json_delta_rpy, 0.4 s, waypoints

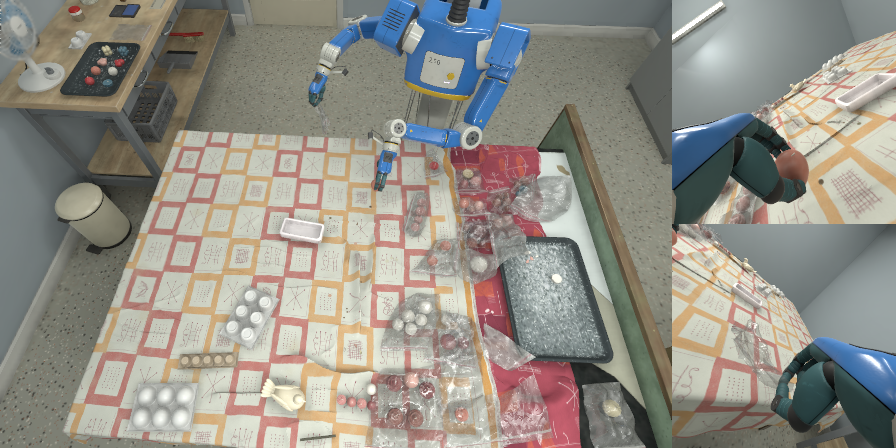R 326 -486 903, 17 -4 -98, 95 -24 17, 0, tips 18 39 105, 19 51 109, 7 45 63. L 614 -98 867, 31 -9 -95, -92 -28 -27, 40, tips 15 -16 124, 21 -71 126, 4 -73 125. Base. Camera 1513 87 2072, -47 -19 -86, -37 93 -1

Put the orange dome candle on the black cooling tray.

{"right": {"position": {"x": 0.1, "y": 0.3, "z": 0.1}, "rotation": {"roll": -0.1, "pitch": 0.0, "yaw": 0.0}, "thumb": {"thumb_x": 2.6, "thumb_y": 18.0, "thumb_z": -11.7}, "index": {"index_x": 4.0, "index_y": -18.2, "index_z": -14.4}, "middle": {"middle_x": 0.0, "middle_y": -0.2, "middle_z": 0.2}}, "left": {"position": {"x": 1.7, "y": 158.0, "z": 29.7}, "rotation": {"roll": -13.5, "pitch": -0.7, "yaw": 17.6}, "grip": 0.27, "thumb": {"thumb_x": 1.0, "thumb_y": -13.5, "thumb_z": -2.1}, "index": {"index_x": 0.3, "index_y": 7.6, "index_z": -2.3}, "middle": {"middle_x": 0.2, "middle_y": 5.6, "middle_z": -1.5}}, "base": {"forward": 0.0, "left": 0.2, "turn_left": 0.0}}
